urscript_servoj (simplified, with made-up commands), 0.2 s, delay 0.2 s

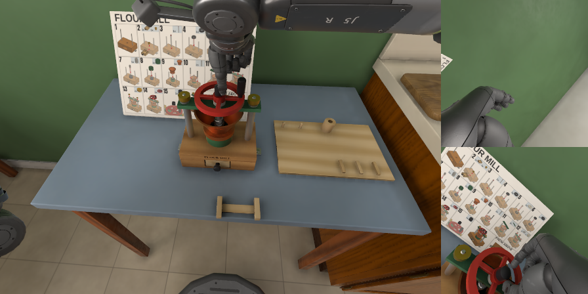R joints 123 14 -96 99 -104 84 -94, 504 26 1032, 4 -2 -100, 100 -1 4, 11, tips 15 28 124, 16 66 125, 6 43 72, -10 40 64, -21 39 58. L joints -36 50 26 133 -103 -58 -41, 309 442 1122, 0 0 100, -97 -26 0, 96, tips 15 11 123, 21 -104 125, 4 -105 125, -12 -105 122, -28 -103 103. Torso joints 213. Base. Head 4 45. Camera 132 8 1292, 62 4 -79, 6 -100 -1
right: servoj([2.1548, 0.2486, -1.6707, 1.7217, -1.8088, 1.4738, -1.6481])
right: rq_move(224)
right: set_thumb([0.015, 0.028, 0.124])
right: set_index([0.016, 0.066, 0.125])
right: set_middle([0.006, 0.043, 0.072])
right: set_ring([-0.010, 0.040, 0.064])
right: set_little([-0.021, 0.039, 0.058])
left: servoj([-0.6286, 0.8766, 0.4466, 2.3217, -1.8007, -1.0040, -0.7220])
left: rq_move(0)
left: set_thumb([0.015, 0.011, 0.123])
left: set_index([0.021, -0.104, 0.125])
left: set_middle([0.004, -0.105, 0.125])
left: set_ring([-0.012, -0.105, 0.122])
left: set_little([-0.028, -0.103, 0.103])
set_torso([0.213])
set_base([0.000, 0.000, 0.0000])
set_head([0.0617, 0.7845])

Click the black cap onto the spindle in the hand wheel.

right: servoj([2.1816, 0.5197, -1.6430, 1.9112, -1.7853, 1.4810, -1.6585])
right: rq_move(202)
right: set_thumb([0.015, 0.023, 0.124])
right: set_index([0.015, 0.070, 0.125])
right: set_middle([0.006, 0.044, 0.074])
right: set_ring([-0.010, 0.041, 0.065])
right: set_little([-0.021, 0.039, 0.059])
left: set_thumb([0.015, 0.011, 0.124])
left: set_index([0.021, -0.104, 0.124])
left: set_little([-0.028, -0.103, 0.104])
set_base([0.000, 0.000, -0.0002])
